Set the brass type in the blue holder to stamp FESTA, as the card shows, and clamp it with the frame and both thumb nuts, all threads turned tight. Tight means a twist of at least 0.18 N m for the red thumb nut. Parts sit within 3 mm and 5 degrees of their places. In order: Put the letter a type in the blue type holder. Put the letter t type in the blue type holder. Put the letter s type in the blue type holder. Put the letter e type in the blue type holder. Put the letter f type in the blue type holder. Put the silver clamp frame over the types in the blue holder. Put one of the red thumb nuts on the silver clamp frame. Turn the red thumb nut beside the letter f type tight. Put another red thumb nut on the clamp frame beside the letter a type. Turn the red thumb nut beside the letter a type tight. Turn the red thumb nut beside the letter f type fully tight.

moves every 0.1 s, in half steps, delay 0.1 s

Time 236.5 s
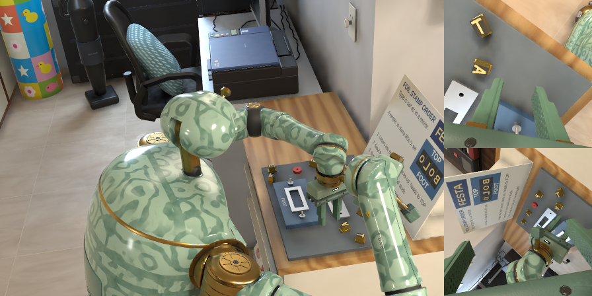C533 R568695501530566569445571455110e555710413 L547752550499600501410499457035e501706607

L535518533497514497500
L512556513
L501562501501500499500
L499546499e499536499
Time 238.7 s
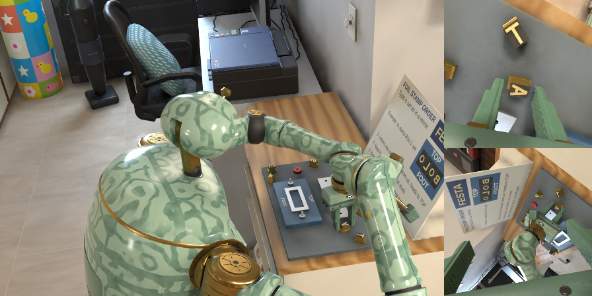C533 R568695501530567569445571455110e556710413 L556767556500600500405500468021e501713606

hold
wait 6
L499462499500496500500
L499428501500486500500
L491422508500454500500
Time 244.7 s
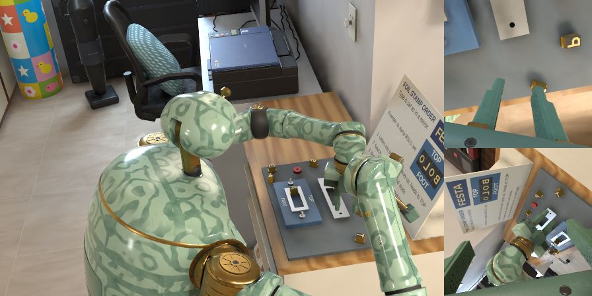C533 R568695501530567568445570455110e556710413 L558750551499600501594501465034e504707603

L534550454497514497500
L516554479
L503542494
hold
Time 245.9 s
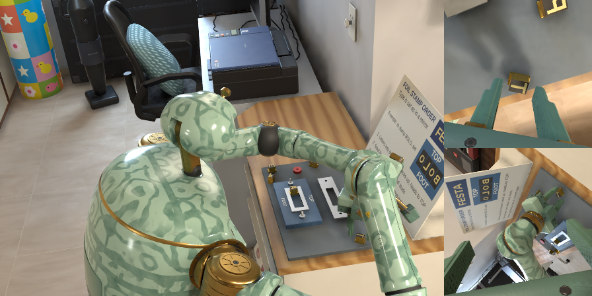C533 R568695501530567569445571455110e555710413 L564764543500600500590500456036e510715592

L499512501
hold
hold
L499498499500500500464
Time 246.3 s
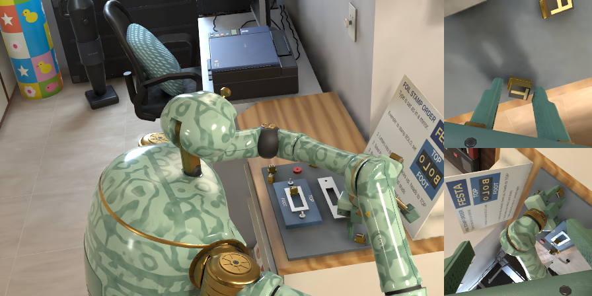C533 R568695501530567569445571455110e556710413 L564767543500600500590500456036e509716592

hold
hold
hold
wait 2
L500466500
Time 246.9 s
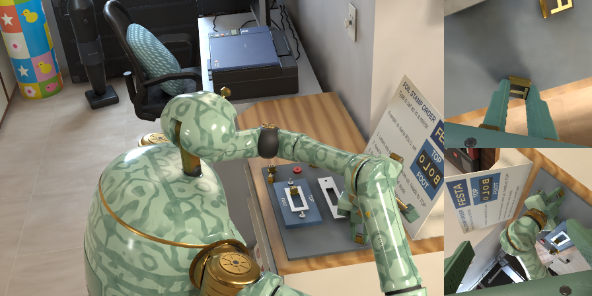C533 R568695501530567569445571455110e556710413 L564767543500600500590500456020e509716591

L497434503500498500500
L485420517500490500500e494462522
L469426538500482500500
L452452560500476500500
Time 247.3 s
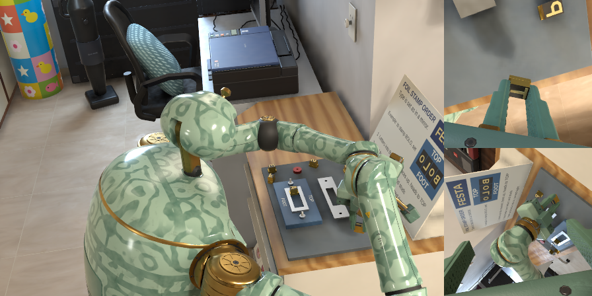C533 R568695501530566569445571455110e555710413 L563756544500600500591500459020e509710594

L439480572499474501500
L432498579500472503500
L433500581501472501500
L432500582501472501500
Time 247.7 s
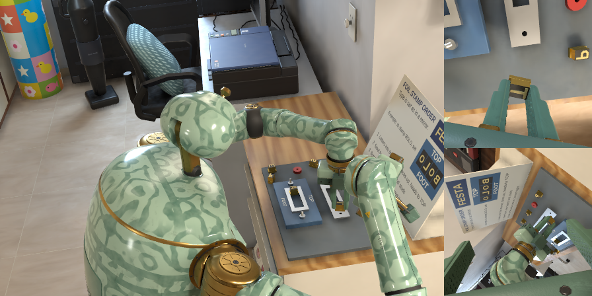C533 R568695501529566569445571455110e555710413 L551750559501600500597499477020e499709609

L432500582500470503500
L432500582500470503500
L432502579501472501500
L438518571501476501500
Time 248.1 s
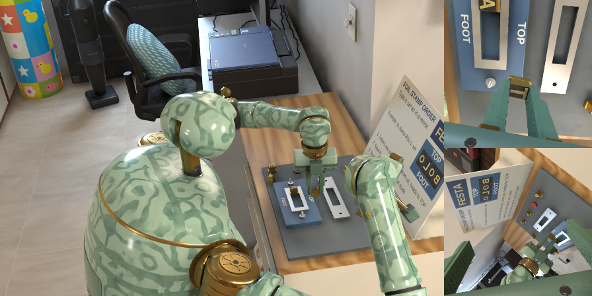C533 R568695501529566569445571455110e555710413 L538750576501600500600499498020e483711623

L448534561501482501500
L468544539501490501500
L487544515
L496528501
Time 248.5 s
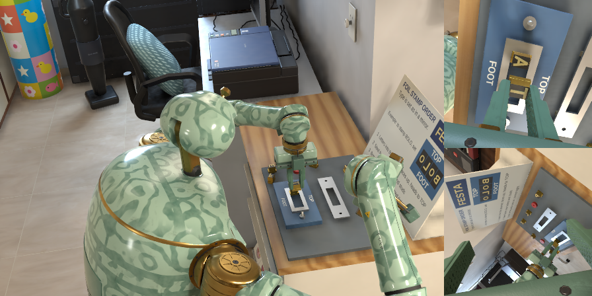C533 R568695501529566569445571455110e555710413 L527756589500600500599500512020e468714630

hold
hold
hold
L500502503499500499500e496510498
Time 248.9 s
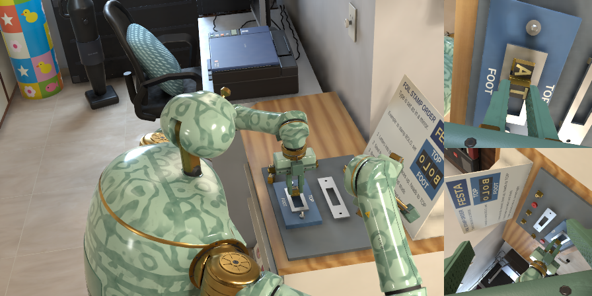C533 R568695501530567569445571455110e555710413 L527760589500600500599500512020e467716630

L500506506
L498508504
L499508501
L499508499
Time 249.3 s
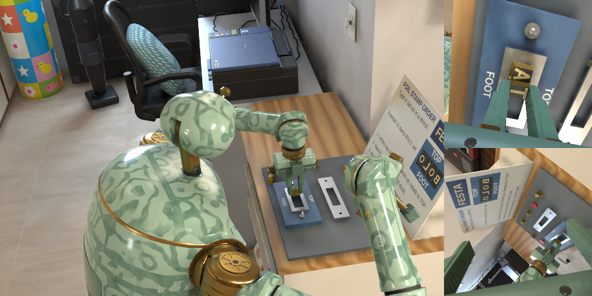C533 R568695501530567569445571455110e555710413 L527761590501600500599499512020e466717630

L499508501
hold
L499502501
L499500501
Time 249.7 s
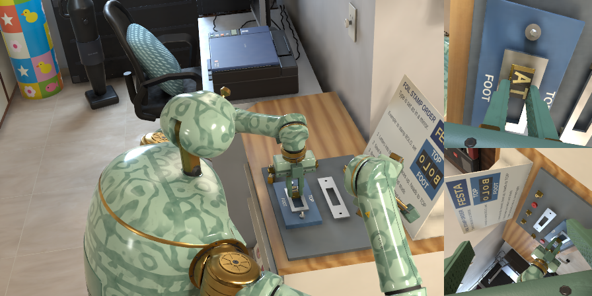C533 R568695501530567569445571455110e555710413 L527763590501600499599500512020e466718630

hold
hold
L499500501500500500510
hold
hold
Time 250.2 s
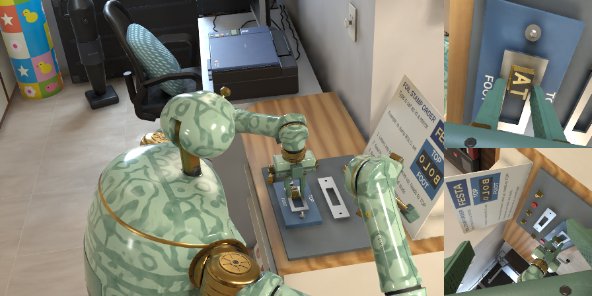C533 R568695501530567569445571455110e555710413 L527763590501600499599500512030e465718630

L500498500
L500482500
L501454501500502500500
L505438514500508500500
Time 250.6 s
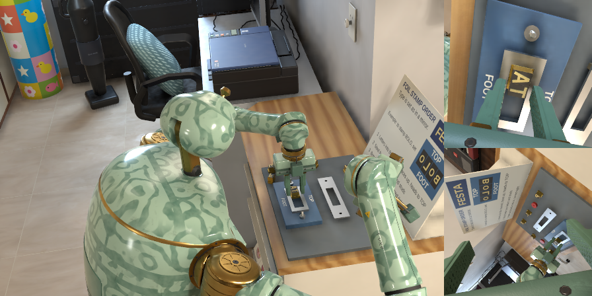C533 R568695501530567569445570455110e555710413 L527761590501600499599500512030e466718630

L515440536500520500500
L523458556500528500500
L525480567501532499500
L525494570501534499503
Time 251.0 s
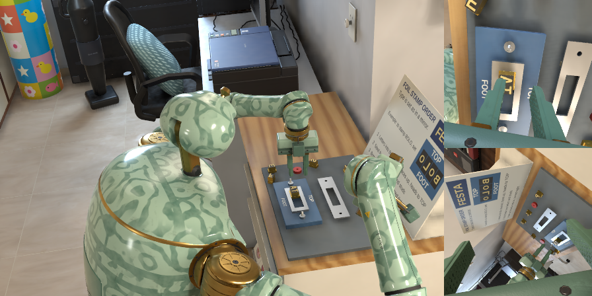C533 R568695501530566569445571455110e555710413 L531750599500600499600500496030e466710631

L527500571501534499500
L527500571500534500500
L528500570500534500500
L528500570501534499500
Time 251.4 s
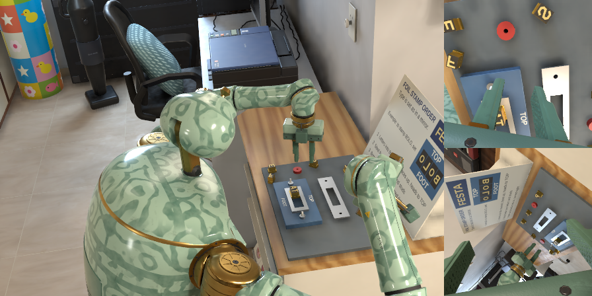C533 R568695501530567569445571455110e555710413 L537750614500600499596500471033e466706632

L528500570501534499500
L525514564501532499503
L521538554501528499500
L513554537501520499500
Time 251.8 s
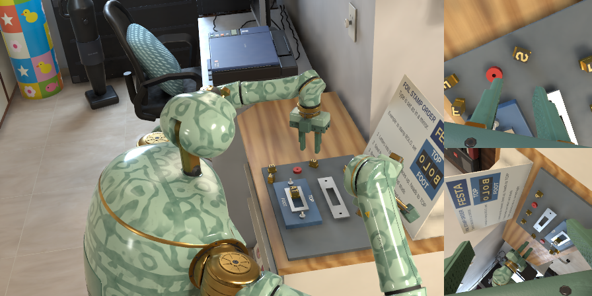C533 R568695501530566569445571455110e555710413 L543752629500600499586500448036e470704630

L505552517501510499500
L500536503
L499516499
hold
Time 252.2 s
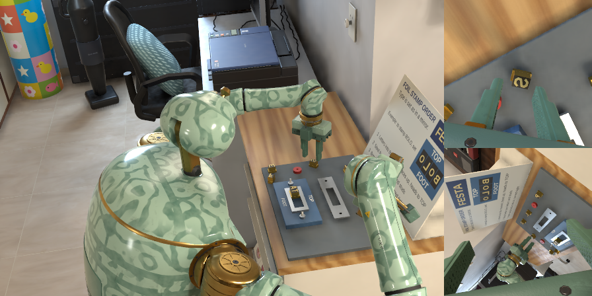C533 R568695501530567569445571455110e555710413 L545761632500600500582500442036e471708629

hold
L501506499
L503512497500502500500
L501518499
L501520499
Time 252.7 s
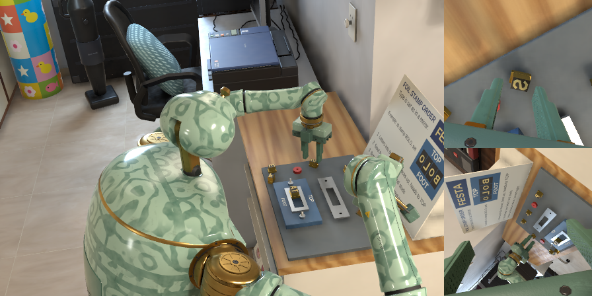C533 R568695501530567569445571455110e555710413 L545763632500600500582500442036e472709629

L499516499
L499510499
hold
hold
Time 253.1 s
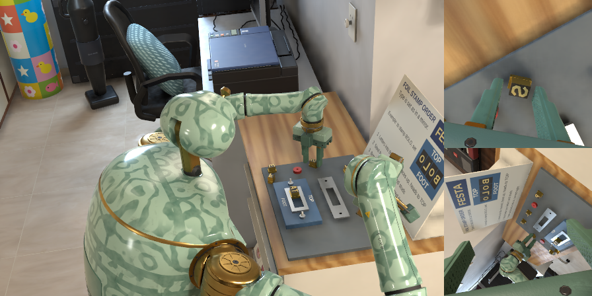C533 R568695501530567569445571455110e555710413 L545767632500600500581500442036e472711629

L500498500500500500464
hold
hold
hold
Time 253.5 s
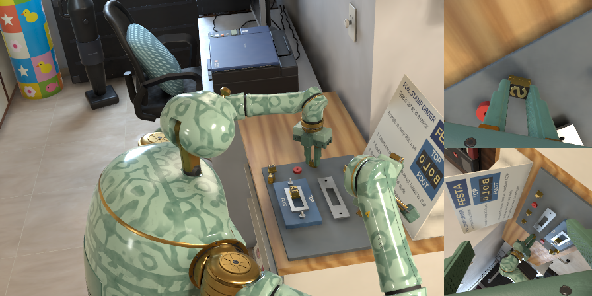C533 R568695501530567569445571455110e555710413 L545767632500600500581500442020e472711629

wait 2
L499468499
L499436496501498499500
L493420481500486500500
L487426463499476501500
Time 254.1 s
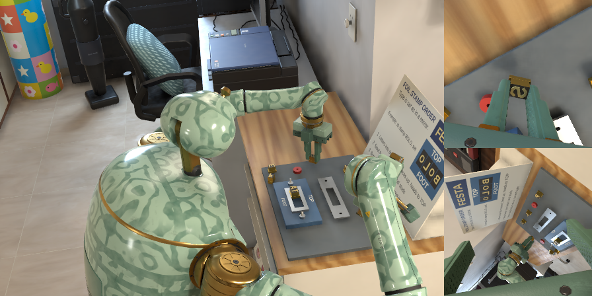C533 R568695501530567569445570455110e555710413 L545760632500600500582500442020e472708629

L479452443499468501500
L472480427500466500500
L469496419499464501500
L471498417499464501500
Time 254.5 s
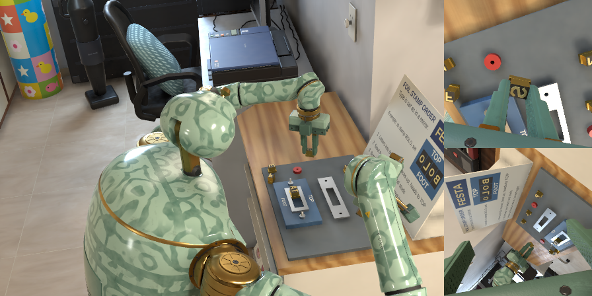C533 R568695501529567569445570455110e555710413 L541750620501600501592500461020e468704631

L469498416499464501500
L468498417499464501500
L468500417499464501500
L471502417499466501500
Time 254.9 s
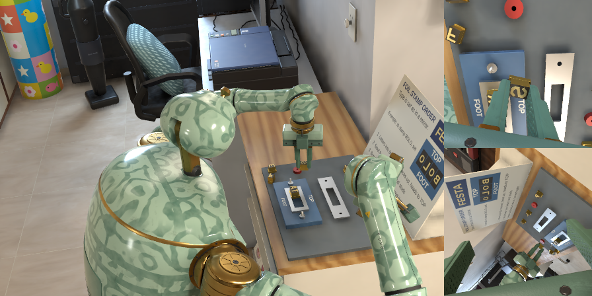C533 R568695501530567569445570455110e555710413 L534750603501600500599500487020e467707631

L473518423499470501500
L476536434499476501500
L484546460499486501500
L492544483
